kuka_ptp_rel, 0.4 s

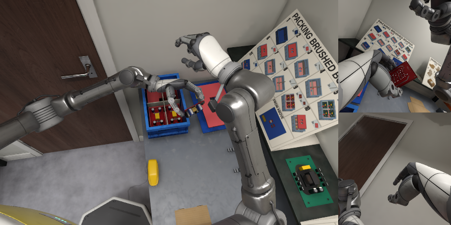R joints 27 52 4 125 89 -46 -8, 620 -224 1328, 45 65 -61, 38 48 79, 20, tips 14 26 135, 16 76 136, 7 47 80, -11 44 71. L joints 54 7 -44 81 99 -41 22, 561 -282 1140, -63 -72 -29, -71 69 -17, 66, tips 12 -10 134, 25 -92 136, 6 -92 136, -11 -92 131. Torso joints 855. Base. Camera 187 -297 1766, 47 12 -88, 25 -97 0

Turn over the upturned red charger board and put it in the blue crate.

R: GRIP(20.2)
L: PTP_REL {A1 -3.87, A2 -0.36, A3 9.26, A4 -2.19, A5 10.02, A6 -2.34, A7 -0.08}
L: GRIP(51.0)
